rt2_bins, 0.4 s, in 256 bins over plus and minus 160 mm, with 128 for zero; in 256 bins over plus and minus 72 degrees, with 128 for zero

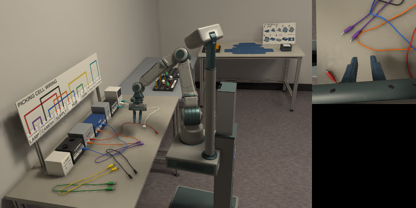R 424 15 108, -4 44 -90, 99 12 1, 26. Base. Camera -282 1405 980, 34 -83 -44, -94 -34 -8

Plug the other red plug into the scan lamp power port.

0 71 83 110 128 129 176 196 128 128 128
